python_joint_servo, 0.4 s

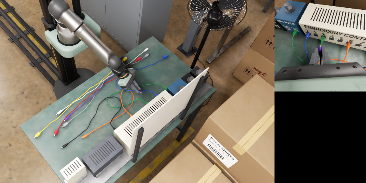R joints 39 35 45 106 -27 9 -3, 672 17 1029, 63 25 -74, 35 -93 -1, 11. Torso joints 541. Camera 1180 -584 2336, -33 39 -86, 68 73 7
arm.servo_j([0.679, 0.602, 0.787, 1.858, -0.478, 0.164, -0.047])
arm.gripper.move(0.011)
torso.move(0.541)

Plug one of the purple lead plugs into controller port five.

arm.servo_j([0.242, 0.636, 0.195, 1.761, -0.395, 0.021, 0.232])
arm.gripper.move(0.000)
